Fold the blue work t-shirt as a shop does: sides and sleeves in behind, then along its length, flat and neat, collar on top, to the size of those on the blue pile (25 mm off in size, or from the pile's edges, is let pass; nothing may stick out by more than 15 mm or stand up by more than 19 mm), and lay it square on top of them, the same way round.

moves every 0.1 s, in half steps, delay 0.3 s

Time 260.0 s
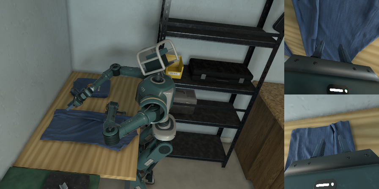C534 R389779608431572496494500600045e469718669 L460780568481595526484523404044e479721479

R605502469498502469500 L395500487488500526500
R606502462495502469500 L396500490491500526500
R605500458495502469500 L399500492493500526500
R603500454494500471500 L402500495495498525500
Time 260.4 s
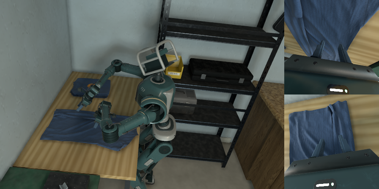C534 R408778605445583496495502600045e471714673 L440780564464592517481511402044e477719482

R600500451492500472500e495496485 L405500497498500524500
R600502448492502472500 L405500500499500523500
R598500447492502475500 L409500501500500521500
R595504445491502479500 L414504505503500518500
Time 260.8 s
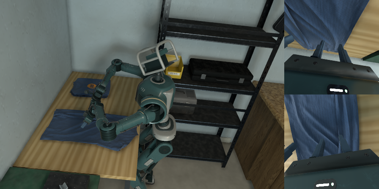C534 R433778596465593492497507600045e470713672 L416780562446584512480502402044e473720487

R592506442490502481500 L417506508506500518500
R589508436490502481500 L420508508506500518500
R586510434492502482500 L424512506504500517500
R582514428490502484500e490518444 L428516507504500514500
